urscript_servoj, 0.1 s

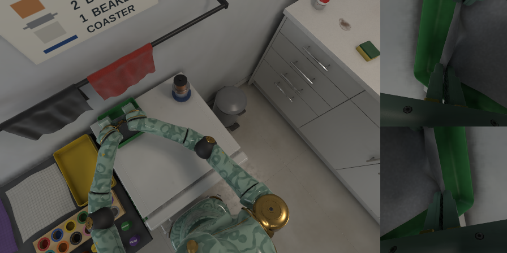R joints 83 1 -52 53 52 -86 -25, 764 -48 898, 62 4 -78, 78 0 63, 2. L joints 86 4 -61 55 59 -83 -23, 763 52 899, 63 -6 -78, -78 1 -63, 5. Torso joints 224. Base. Camera 307 -72 1795, 25 -18 -95, -58 -82 0
servoj([1.4469, 0.0105, -0.9138, 0.9200, 0.9119, -1.5028, -0.4324]) # right
rq_move(250) # right
servoj([1.5029, 0.0763, -1.0696, 0.9529, 1.0345, -1.4454, -0.3972]) # left
rq_move(244) # left
set_torso([0.224])
set_base([0.000, 0.000, 0.0000])

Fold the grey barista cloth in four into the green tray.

servoj([1.4640, -0.0146, -0.9165, 0.8372, 0.9055, -1.4434, -0.4756]) # right
rq_move(255) # right
servoj([1.5141, 0.0504, -1.0677, 0.8709, 1.0295, -1.3893, -0.4507]) # left
rq_move(242) # left
